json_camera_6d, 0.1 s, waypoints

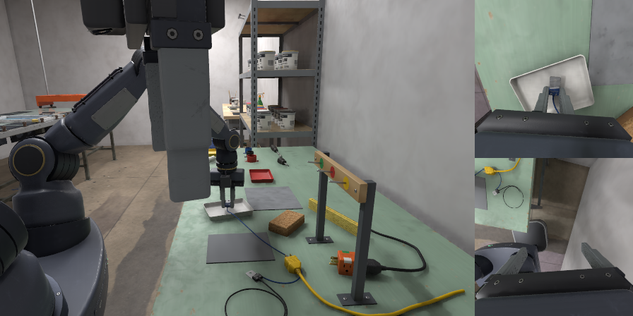R -45 -5 204, 1 97 26, 34 24 -91, 110. L -32 155 972, 1 96 29, 100 2 -9, 19. Camera 429, -1 -97 -26
{"right": {"position": [-0.045, -0.005, 0.204], "rotation": [0.941, -0.098, 0.325, 0.339, 0.239, -0.910], "gripper": 0.110}, "left": {"position": [-0.032, 0.155, 0.972], "rotation": [0.095, -0.292, 0.952, 0.995, 0.018, -0.094], "gripper": 0.019}}

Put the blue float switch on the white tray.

{"right": {"position": [-0.046, -0.005, 0.204], "rotation": [0.941, -0.099, 0.324, 0.339, 0.238, -0.910], "gripper": 0.110}, "left": {"position": [-0.032, 0.165, 0.975], "rotation": [0.096, -0.292, 0.952, 0.995, 0.016, -0.095], "gripper": 0.000}}
